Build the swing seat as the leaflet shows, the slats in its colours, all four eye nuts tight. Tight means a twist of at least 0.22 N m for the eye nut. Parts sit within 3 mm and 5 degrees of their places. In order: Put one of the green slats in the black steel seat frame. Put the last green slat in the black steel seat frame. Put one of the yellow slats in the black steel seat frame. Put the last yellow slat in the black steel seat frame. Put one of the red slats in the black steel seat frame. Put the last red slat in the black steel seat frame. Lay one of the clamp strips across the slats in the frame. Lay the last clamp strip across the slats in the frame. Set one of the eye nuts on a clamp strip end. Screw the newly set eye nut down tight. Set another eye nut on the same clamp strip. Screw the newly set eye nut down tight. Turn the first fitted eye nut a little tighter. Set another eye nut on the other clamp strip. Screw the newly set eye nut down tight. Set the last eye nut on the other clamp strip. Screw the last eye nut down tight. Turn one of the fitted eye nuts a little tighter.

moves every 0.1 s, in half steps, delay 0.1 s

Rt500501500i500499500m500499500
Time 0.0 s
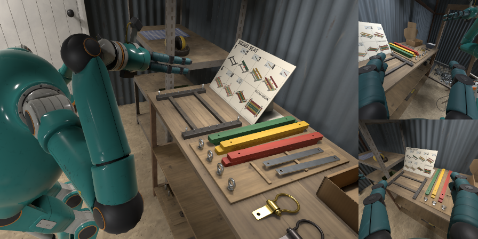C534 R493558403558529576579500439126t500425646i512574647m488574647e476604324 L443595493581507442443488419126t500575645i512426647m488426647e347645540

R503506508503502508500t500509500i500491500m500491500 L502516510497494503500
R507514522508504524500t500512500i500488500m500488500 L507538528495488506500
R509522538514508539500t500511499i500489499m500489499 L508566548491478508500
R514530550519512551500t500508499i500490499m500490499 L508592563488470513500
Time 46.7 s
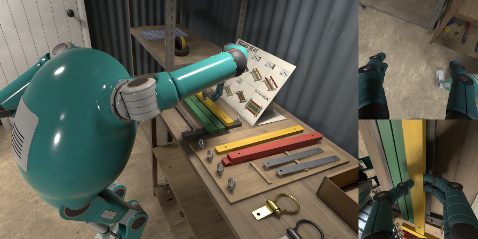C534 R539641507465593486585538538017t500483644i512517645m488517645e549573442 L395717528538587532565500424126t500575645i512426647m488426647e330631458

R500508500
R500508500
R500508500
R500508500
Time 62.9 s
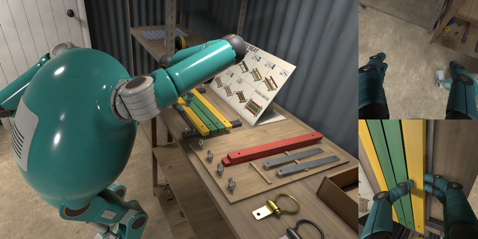C534 R511646493533594514415535461020t500482644i512519646m488518646e546562441 L395717528538587532565500424126t500575645i512426647m488426647e330631458

hold
Ri500501500
Rt500499500
Rt500499500
hold
R500498500t500499500
R500496500
R500490500
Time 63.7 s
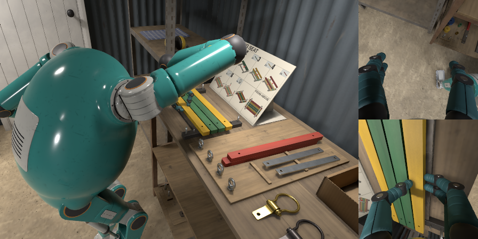C534 R512646493533593514415536461023t500480644i512520646m488520646e546562441 L395717528538587532565500424126t500575645i512426647m488426647e330631458

R503478497t500501500
R509448492501496499500
R524428482501488496500t500499500i500501500m500502500
R558446455501472493500t500497502i500502501m500502501
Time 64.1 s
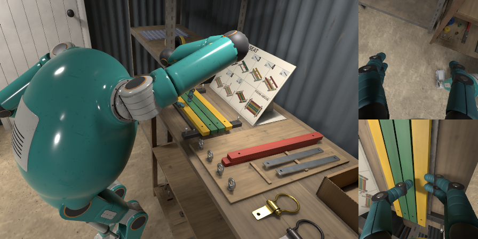C534 R514636491533593516417537458022t500480644i512520646m488520646e547556434 L395717528538587532565500424126t500575645i512426647m488426647e330631458

R588472431501456490500m500503501e541486357
R603486420501450487500t500497502i500502501
R603488420502450486500t500498500
R601490419502450486500t500499500
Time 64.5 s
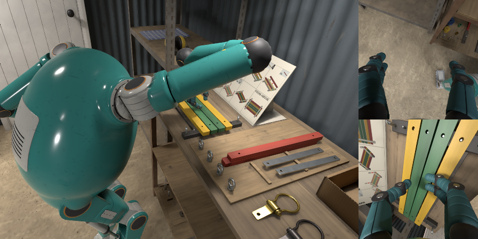C534 R535631476533590530440544433028t500477646i512522647m488522646e555556398 L395717528538587532565500424126t500575645i512426647m488426647e330631459

R600490420502450486500i500501500
R599490422499452489500
R595490424497454492500
R588490431494458498500
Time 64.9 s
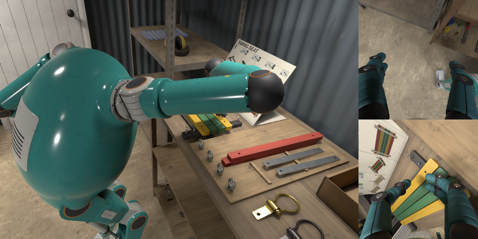C534 R555629460526587542471548417029t500476645i512523647m488522646e547563362 L395717528538587532565500424126t500575645i512426647m488426647e330631459

R584492436489460503500
R586492437485460505500
R587492435485458505500
R591490431486456506500
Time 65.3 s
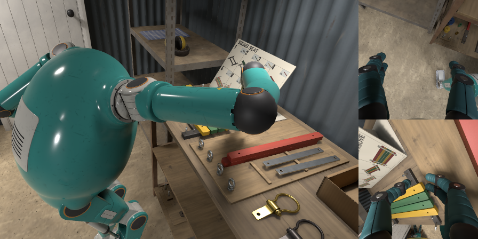C534 R574627447511591539496540408029t500476645i512523647m488523646e541565353 L395717528538587532565500424126t500575645i512426647m488426647e330631459

R595490426483454507500
R594494431483452507500e523492537
R584500438486456506500
R567510452489464503500
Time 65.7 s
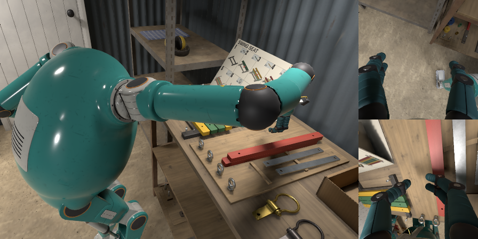C534 R594625432494595530525531408029t500476645i512523647m488523646e546564360 L395717528538587532565500424126t500575645i512426647m488426647e330631458

R537534471492476501500
R514540491496488499500
R503524500499496499500
R500506500
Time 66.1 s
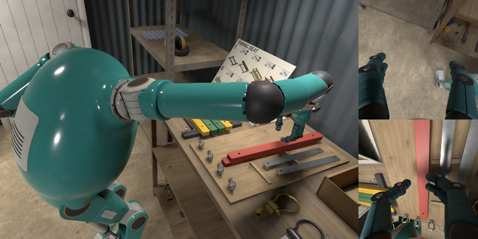C534 R599632428489596526536528411029t500476645i512523647m488523646e549566364 L395717528538587532565500424126t500575645i512426647m488426647e330631458

hold
hold
hold
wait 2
R500524500t500496500i500504500m500504500
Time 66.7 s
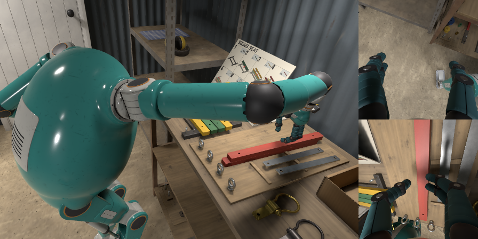C534 R599632428490596526536528411029t500476645i512523647m488523646e548566364 L395717528538587532565500424126t500575645i512426647m488426647e330631458

R499546501501500501500
R499544501m500504500
R500532500m500502500
R500526500
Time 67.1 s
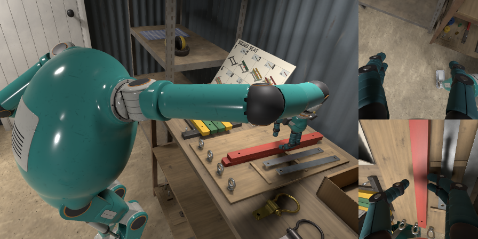C534 R599640428489596527535529411037t500472645i512527647m488527647e549568365 L395717528538587532565500424126t500575645i512426647m488426647e330631458

R500524500
R500516500
hold
hold
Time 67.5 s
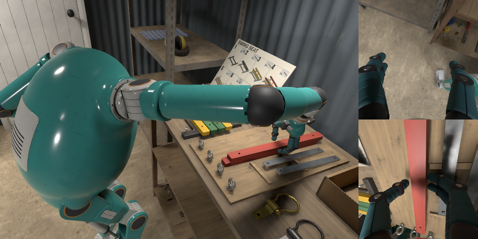C534 R599644428489596527535529411037t500472645i512527647m488527647e550568365 L395717528538587532565500424126t500575645i512426647m488426647e330631459

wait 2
Rt500505500i500495500m500495500
hold
Rt500505500i500495500m500495500
Rt500501500i500499500m500498500
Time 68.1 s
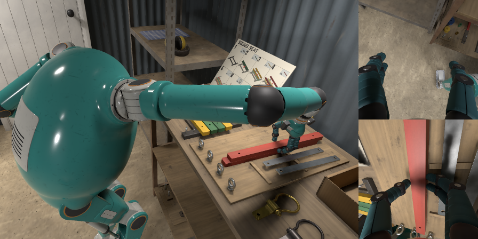C534 R599644428489596527535529411030t500476646i512524647m488523647e550568365 L395717528538587532565500424126t500575645i512426647m488426647e330631459

Rt500513496i500490497m500490497
Rt500526489i500480493m500480493
Rt500534482i500472488m500473489
hold
R500498500500500500500t500528485i500476490m500477490
R500488500t500529484m500476490
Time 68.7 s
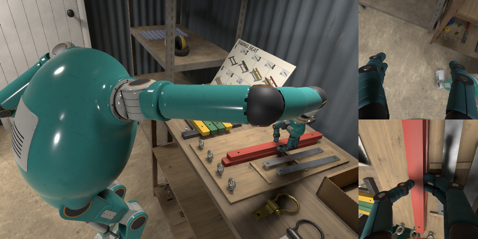C534 R599643428489596527535529411017t500484643i512518645m488518645e550568365 L395717528538587532565500424126t500575645i512426647m488426647e330631459

R497472500501500501500i500476490
R493456496m500477490
R491450495
R488456495
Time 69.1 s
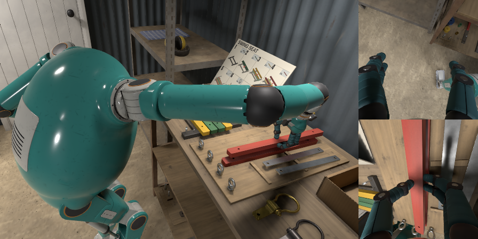C534 R598636428489595528535530411017t500483644i512517645m488517645e548567363 L395717528538587532565500424126t500575645i512426647m488426647e330631459

R491470498
R497486497
R500496500
hold
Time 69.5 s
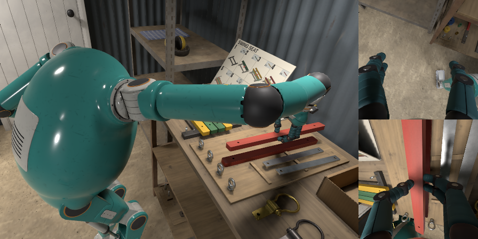C534 R597631427489596527535530411017t500483644i512517645m488517645e547566361 L395717528538587532565500424126t500575645i512426647m488426647e330631459

hold
hold
R474498517501512499500
R446496537503526500500
R421494553503538500500
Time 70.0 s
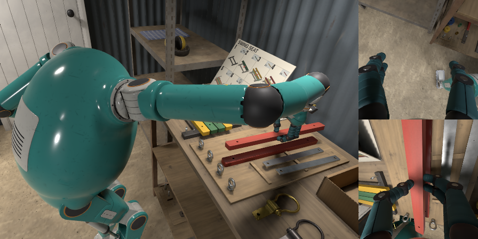C534 R593631430491595529530530409017t500483644i512517645m488517645e545566359 L395717528538587532565500424126t500575645i512426647m488426647e330631458

R406494564503546500500
R399494568504548501500
R397496571506548502500
R395496573504548501500
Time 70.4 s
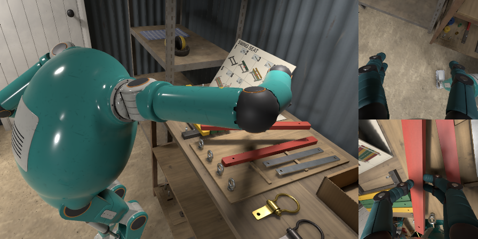C534 R572630443501595532498532405017t500483644i512517645m488517645e543565356 L395717528538587532565500424126t500575645i512426647m488426647e330631458

R398494573504550501500e519482539
R397496574504550501500e528472562
R394496574506548500500e533466583
R394500571504546501500
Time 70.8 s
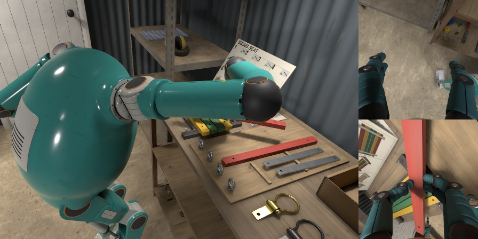C534 R550629459513594532465534413017t500483644i512517645m488517645e549560369 L395717528538587532565500424126t500575645i512426647m488426647e330631458

R395500573504546501500
R395504573504546501500
R394502574504546501500e497462682
R392502573504548501500e472462689
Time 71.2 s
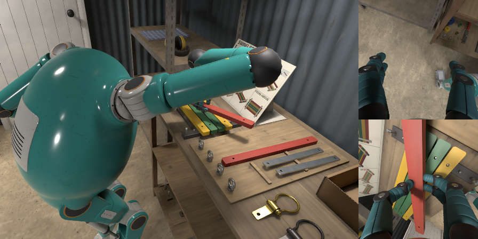C534 R527630473524593527438536430017t500483644i512517645m488517645e553552403 L395717528538587532565500424126t500575645i512426647m488426647e330631458

R394504571504546501500e448470682
R406510564503542500500
R426518550503536500500
R456534528501524501500
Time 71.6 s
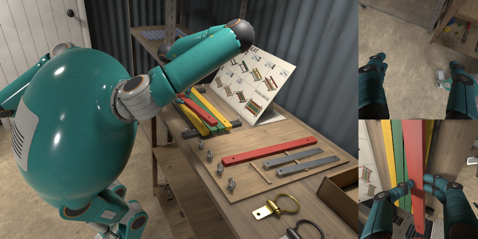C534 R506632487534592519419539455017t500483644i512517645m488517645e541548438 L395717528538587532565500424126t500575645i512426647m488426647e330631458

R484542509501512501500
R499528501
hold
R500500500500500500500
